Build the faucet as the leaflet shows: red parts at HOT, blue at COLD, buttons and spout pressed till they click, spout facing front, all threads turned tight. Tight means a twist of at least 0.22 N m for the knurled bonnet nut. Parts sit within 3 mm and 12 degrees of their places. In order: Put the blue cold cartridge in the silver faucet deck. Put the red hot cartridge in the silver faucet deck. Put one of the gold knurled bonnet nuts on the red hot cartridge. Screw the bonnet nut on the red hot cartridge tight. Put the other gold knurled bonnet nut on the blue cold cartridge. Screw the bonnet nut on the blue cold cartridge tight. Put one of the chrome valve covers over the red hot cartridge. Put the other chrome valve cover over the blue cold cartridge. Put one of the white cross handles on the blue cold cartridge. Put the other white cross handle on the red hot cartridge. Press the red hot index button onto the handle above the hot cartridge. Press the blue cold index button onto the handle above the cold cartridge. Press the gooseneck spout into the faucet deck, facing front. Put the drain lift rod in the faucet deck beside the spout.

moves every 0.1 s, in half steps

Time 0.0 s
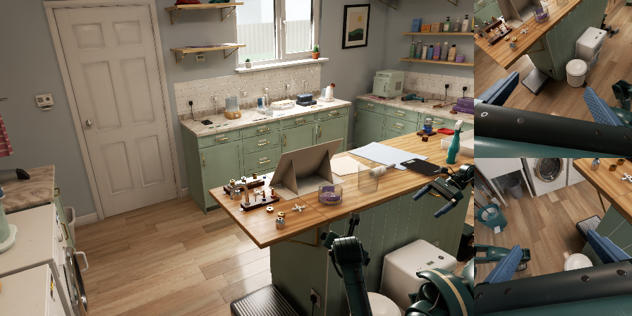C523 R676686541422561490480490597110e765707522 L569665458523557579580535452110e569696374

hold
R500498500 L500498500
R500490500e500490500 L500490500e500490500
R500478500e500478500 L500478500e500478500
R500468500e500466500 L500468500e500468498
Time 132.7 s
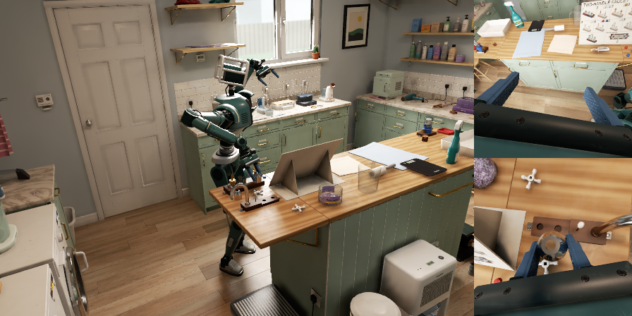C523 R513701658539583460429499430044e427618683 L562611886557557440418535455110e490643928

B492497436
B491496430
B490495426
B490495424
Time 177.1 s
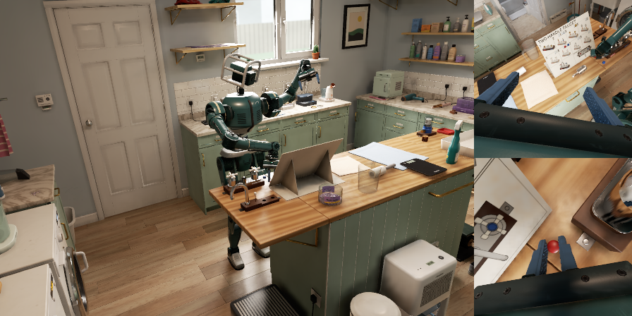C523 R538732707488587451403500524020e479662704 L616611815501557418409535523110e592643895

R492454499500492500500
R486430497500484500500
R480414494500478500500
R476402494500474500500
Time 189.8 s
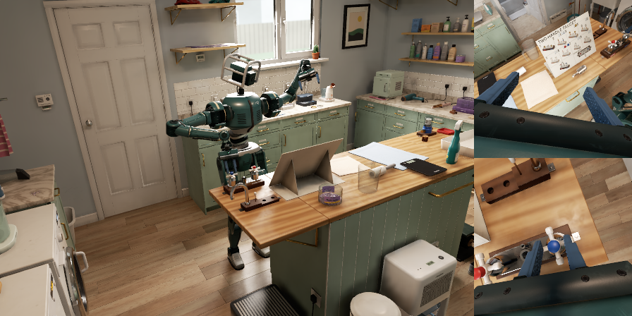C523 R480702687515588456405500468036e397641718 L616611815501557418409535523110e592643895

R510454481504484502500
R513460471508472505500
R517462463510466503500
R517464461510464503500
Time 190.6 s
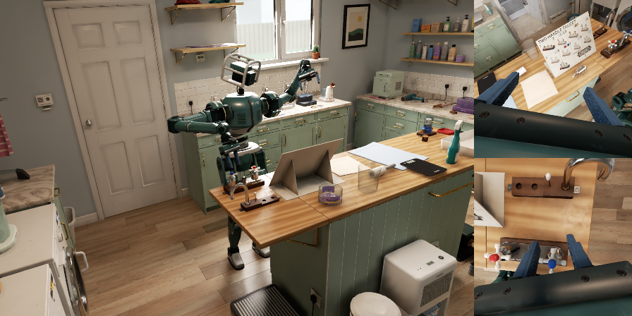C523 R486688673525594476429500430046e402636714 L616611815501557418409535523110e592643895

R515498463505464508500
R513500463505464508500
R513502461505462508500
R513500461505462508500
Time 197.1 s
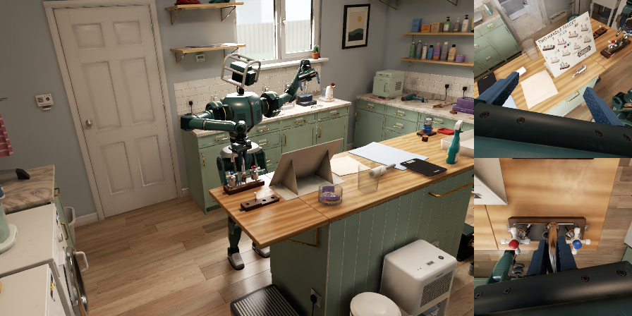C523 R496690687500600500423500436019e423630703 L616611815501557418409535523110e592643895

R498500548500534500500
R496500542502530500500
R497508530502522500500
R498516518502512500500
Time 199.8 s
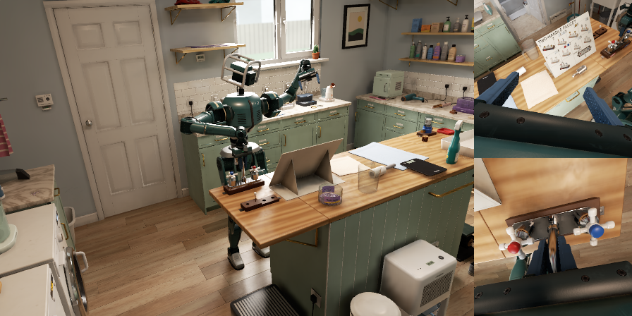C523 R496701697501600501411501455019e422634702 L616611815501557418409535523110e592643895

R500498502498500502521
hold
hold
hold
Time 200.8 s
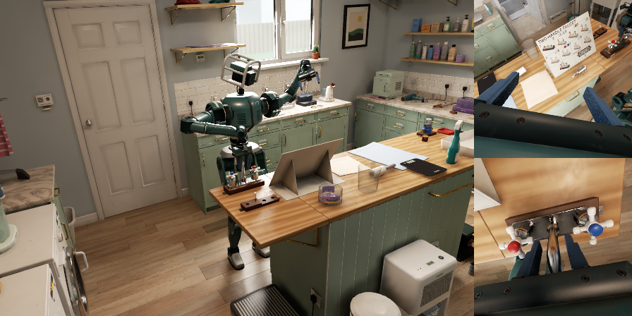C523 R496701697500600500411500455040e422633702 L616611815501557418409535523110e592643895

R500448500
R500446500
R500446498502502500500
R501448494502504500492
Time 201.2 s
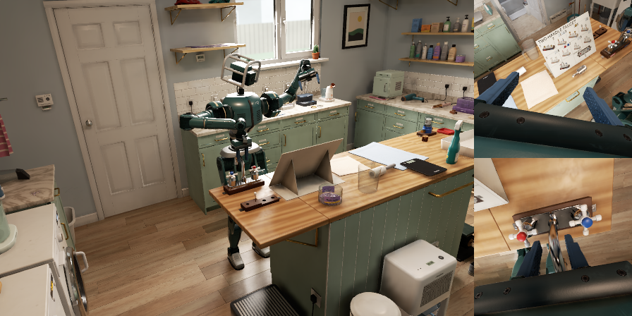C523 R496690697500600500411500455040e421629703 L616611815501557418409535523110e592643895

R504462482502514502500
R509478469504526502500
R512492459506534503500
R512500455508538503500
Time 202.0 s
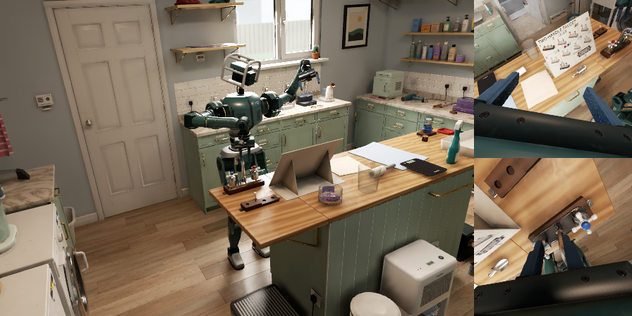C523 R500683682500600509400500500032e429627701 L616611815501557418409535523110e592643895

R512500453506536501500
R512502453506538499500
R514502455506538499500
R514504455506538499500
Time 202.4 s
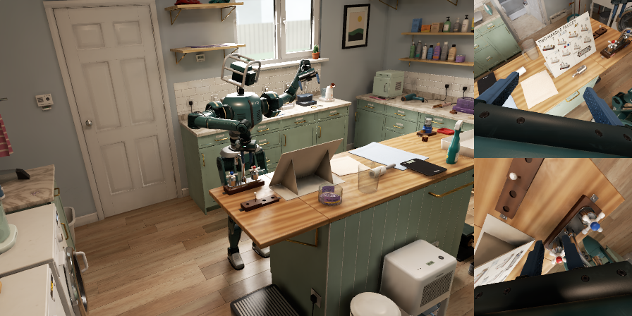C523 R503683672504599514404500528032e434627699 L616611815501557418409535523110e592643895

R514510455506538497500
R514518453504538496500
R514526453504536496500
R514534453506536497500
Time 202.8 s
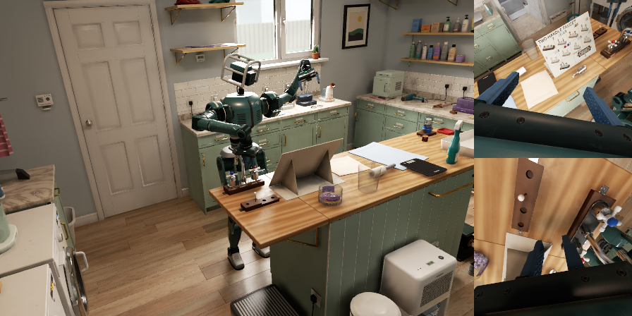C523 R506686662511598517415500553032e440630698 L616611815501557418409535523110e592643895

R514542453505538494500
R514546453503538494500
R514548453505538494500
R516546453505538494500
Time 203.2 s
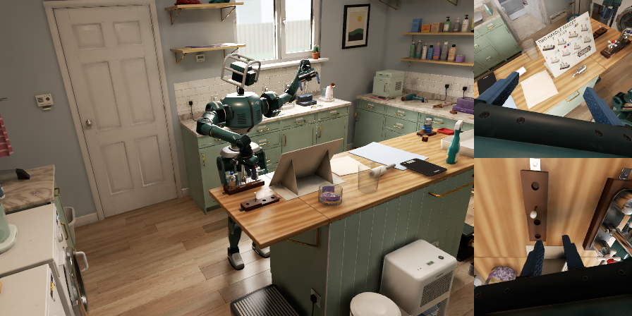C523 R509696652520596518434500575032e446636696 L616611815501557418409535523110e592643895

R514544455503534494500
R512540459501532494500
R509530469500524496500
R506520478500516498500
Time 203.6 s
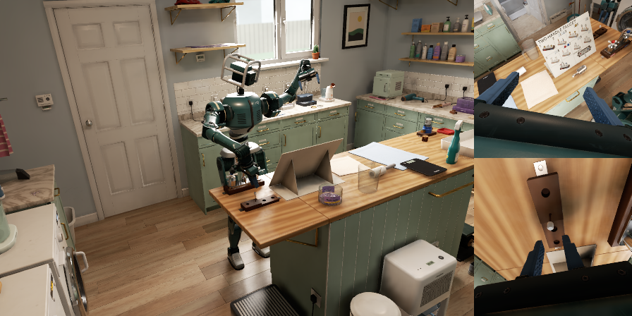C523 R511704644526595515451500587032e453642696 L616611815501557418409535523110e592643895

R503510488
hold
hold
hold
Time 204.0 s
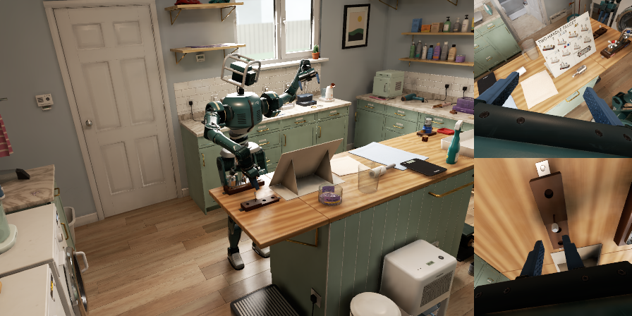C523 R512706642528595514456500590032e455643696 L616611815501557418409535523110e592643895

R497512506500502500500
R495524512
R495536510500500500500
R498538504
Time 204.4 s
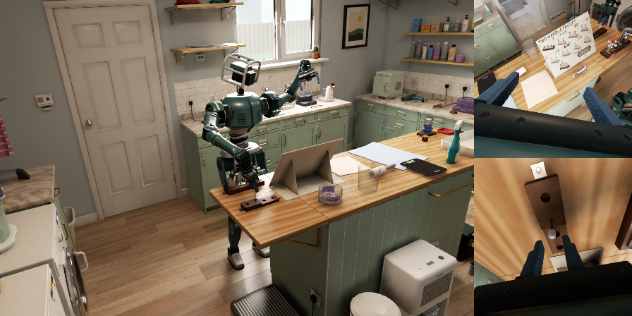C523 R511711644528595513456500590032e453645696 L616611815501557418409535523110e592643895

R500534500
R500524500
R500512500
R500504500
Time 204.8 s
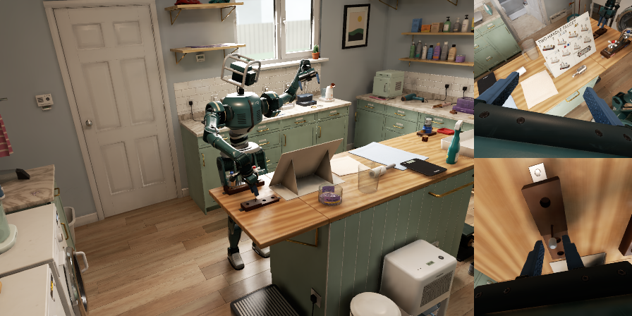C523 R511716643528595513456500590032e453648696 L616611815501557418409535523110e592643895

hold
hold
R500500500500500500468
hold
hold
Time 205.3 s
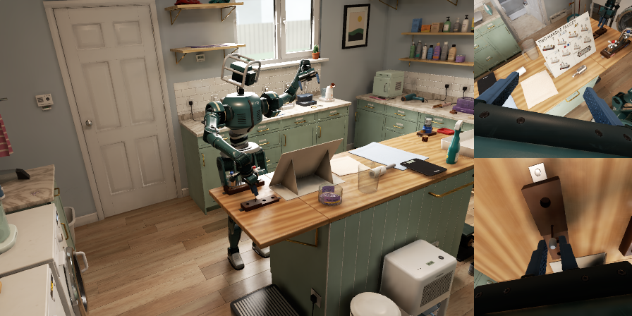C523 R511716643528595513456500590017e454648696 L616611815501557418409535523110e592643895

hold
hold
hold
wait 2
R500482500
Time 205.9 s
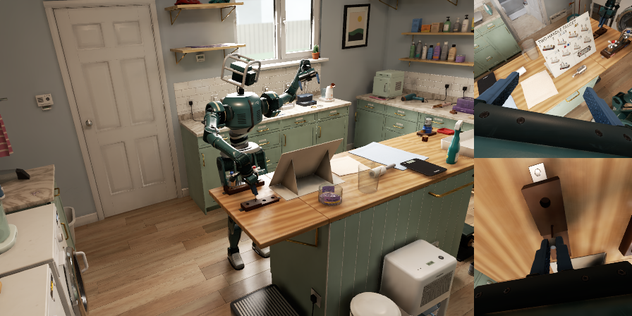C523 R511716644528595514456500590011e454648696 L616611815501557418409535523110e592643895

R500464502500498500500
R497454512500490500500
R494456522500480500500
R491458531502470500500
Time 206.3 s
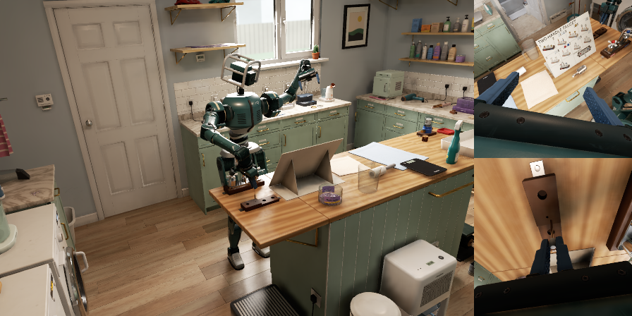C523 R510706647526595516447500585011e450643696 L616611815501557418409535523110e592643895

R489460537502464500500
R488462539502462500500
R488464541502460500500
R488468541502460500500e480478504
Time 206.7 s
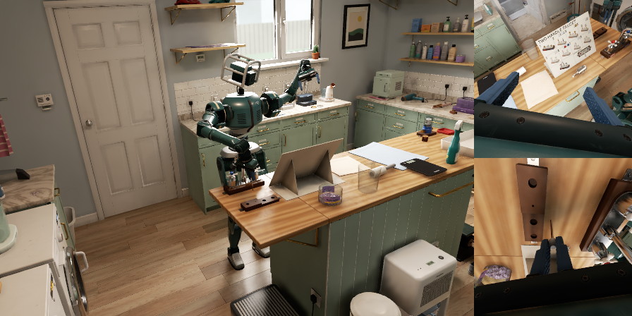C523 R508698655520595523425500566011e445639696 L616611815501557418409535523110e592643895

R487474539500462500500e484478501
R487482539500462500500
R486488541502460500500
R487492539502460500500
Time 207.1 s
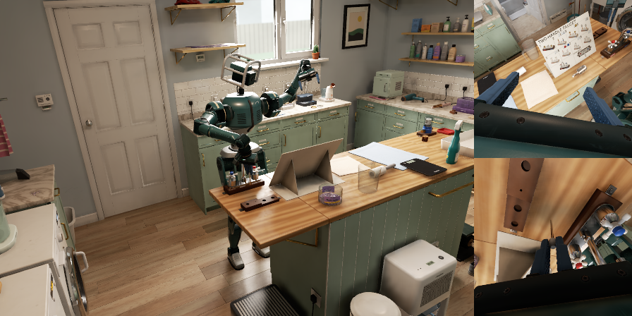C523 R505694663514595527411500545011e441636697 L616611815501557418409535523110e592643895

R487496539502462500500
R487500539502462500500
R487500539500462500500
R487500539500460500500
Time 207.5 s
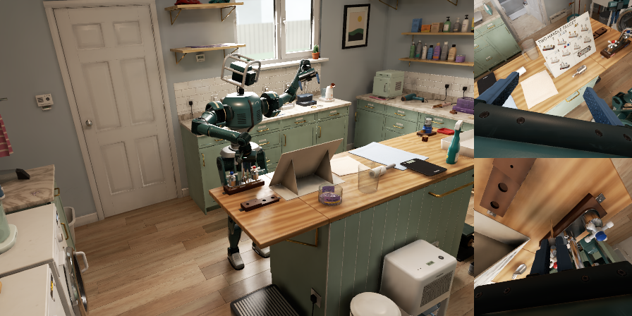C523 R502694672504595530401500514011e438635697 L616611815501557418409535523110e592643895

R487500537500460500500
R487500537502462500500
R487500539502462500500
R487500539500462500500
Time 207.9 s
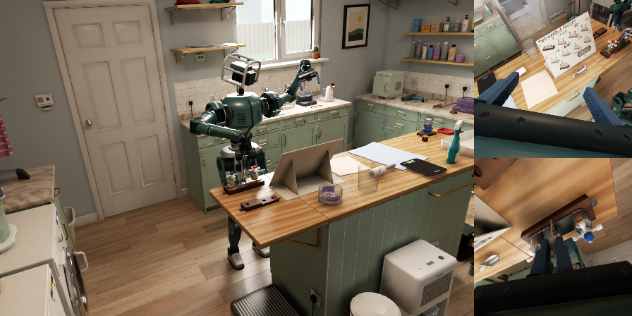C523 R499694680495595530401500484011e436635698 L616611815501557418409535523110e592643895

R487500537500462500500
R487500533502464500500
R489500531502468500500
R492508523500476500500
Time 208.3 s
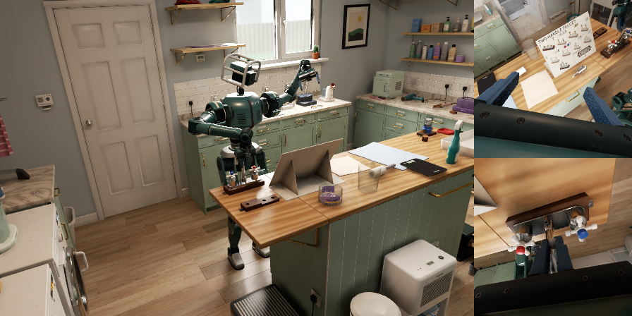C523 R497694687488595528408500460011e434634698 L616611815501557418409535523110e592643895

R495516514500486500500
R497514506
hold
R500500500500500500500
R500500500
R502502502
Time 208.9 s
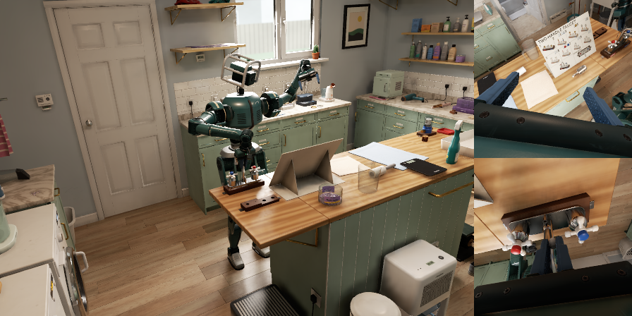C523 R496696689486595528410500456011e433635698 L616611815501557418409535523110e592643895

R507506513500500498500
R512510523498500496500
R510514521498500496500
R507518515e500500500
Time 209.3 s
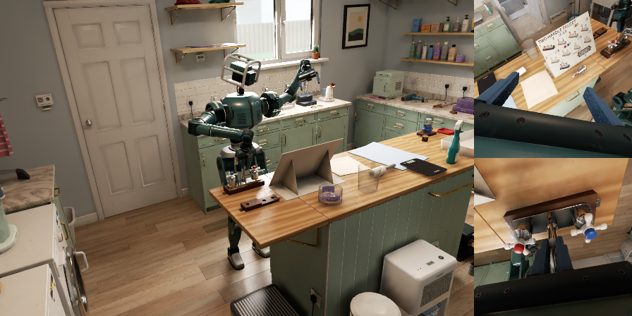C523 R498698692488596527410501456011e433636698 L616611815501557418409535523110e592643895

R501524506
R500528502
R500530500
R500526500
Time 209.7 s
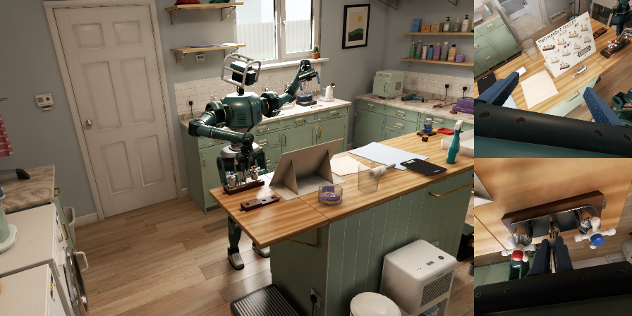C523 R498704693488596527410502456011e434638698 L616611815501557418409535523110e592643895

R500516500
hold
hold
hold
R500502500500500500513
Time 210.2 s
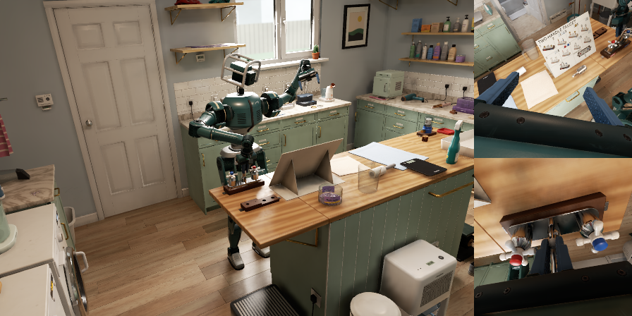C523 R499706693489596527410502456011e434639698 L616611815501557418409535523110e592643895

hold
hold
hold
hold
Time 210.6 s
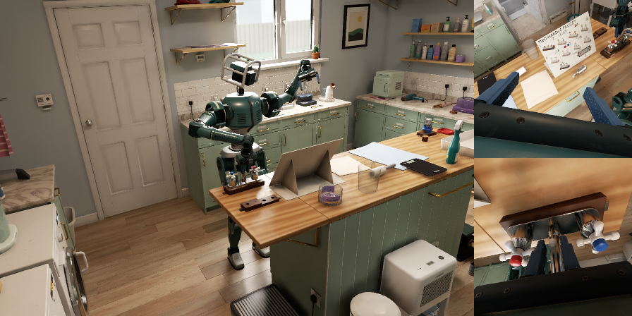C523 R498706693489596527410502456024e434639698 L616611815501557418409535523110e592643895

hold
R505482490
R510464481
R512450475
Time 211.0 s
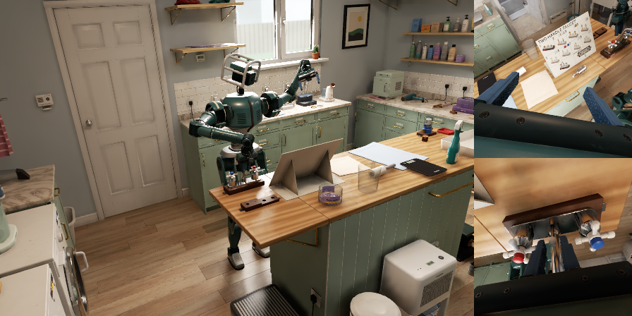C523 R499703691489596527410502456024e435637698 L616611815501557418409535523110e592643895

R512440475
R510424481498500498500
R505412488494500497540
R505418488485500493540
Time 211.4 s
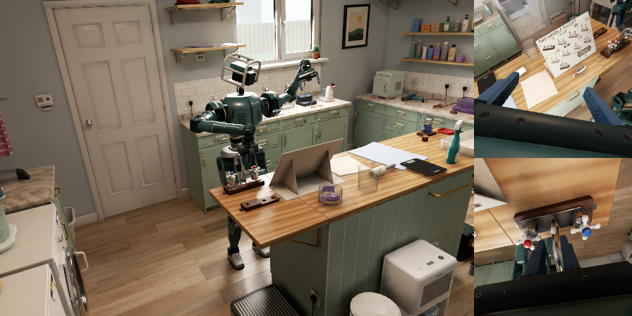C523 R501687687490596525410502456028e436631698 L616611815501557418409535523110e592643895

R507432487475500490540
R509448485469500487540
R510460483469500485540e475474512
R510466483469500485535
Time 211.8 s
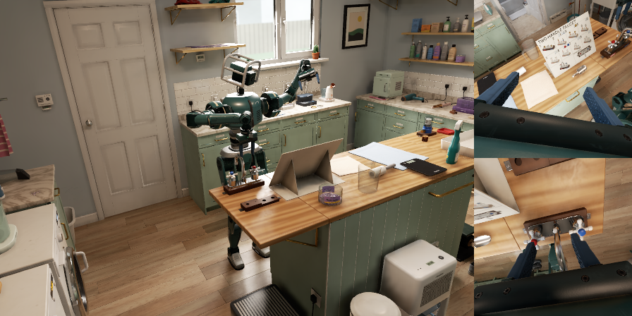C523 R503675684499600505410501456064e431625700 L616611815501557418409535523110e592643895

R508466483469500485500
R507468485471500485500
R507472487475500488500
R507480491481500490500
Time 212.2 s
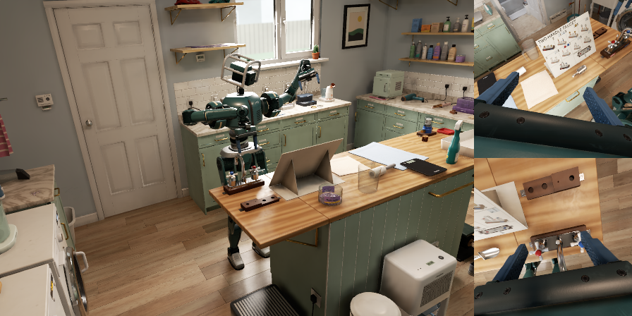C523 R504668680509598483410500456090e426622703 L616611815501557418409535523110e592643895

R505486492487500493500
R502492496
R500498498498500500500
hold
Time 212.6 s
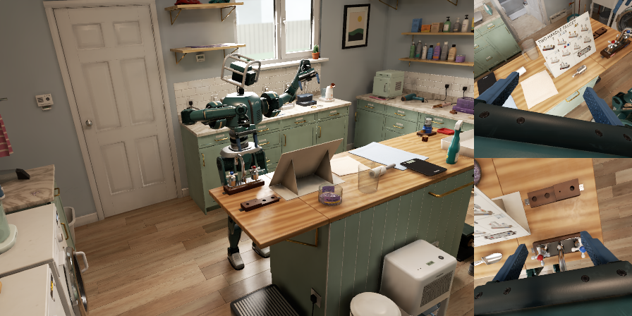C523 R505666679512597477410500456090e425622703 L616611815501557418409535523110e592643895

hold
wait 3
R500502502
hold
hold
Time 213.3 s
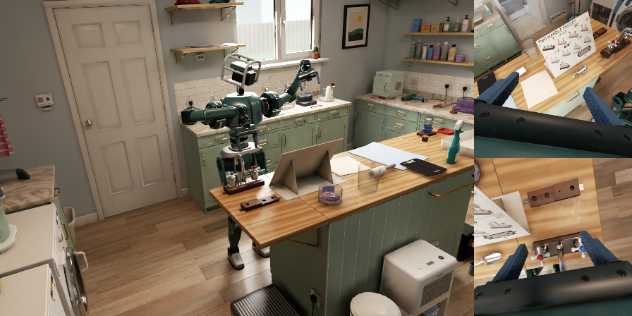C523 R505666680512597477410500456090e425622703 L616611815501557418409535523110e592643895

hold
hold
hold
hold
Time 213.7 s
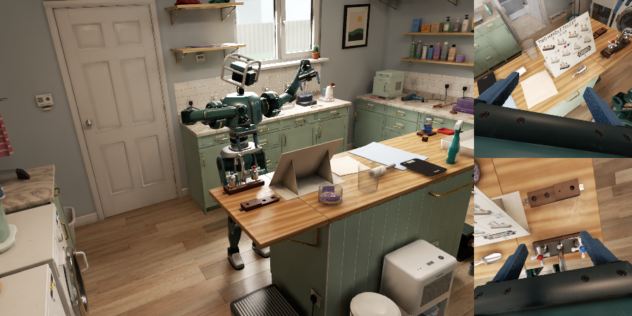C523 R505666680512597477410500456090e425622703 L616611815501557418409535523110e592643895

hold
hold
hold
hold
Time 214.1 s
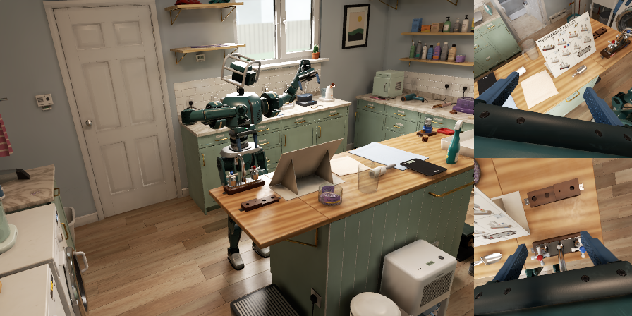C523 R505666680512597477410500456090e425622703 L616611815501557418409535523110e592643895

done
